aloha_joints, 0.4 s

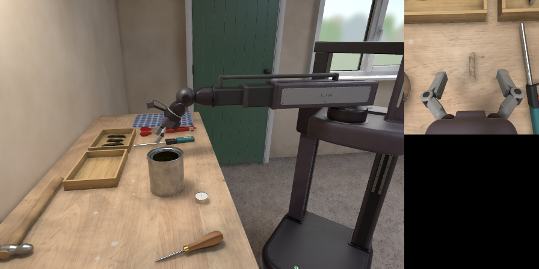R joints 45 89 89 2 -53 -3, 601 -545 966, 44 -40 -80, -68 -73 -1, 70. Torso joints 622. Camera 1173 129 1323, -73 -58 -37, -62 79 0
[0.787, 0.089, 0.089, 0.037, -0.929, -0.049, 1.00, 0.622]

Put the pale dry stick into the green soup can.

[0.788, 0.088, 0.088, 0.039, -0.912, -0.051, 1.00, 0.574]
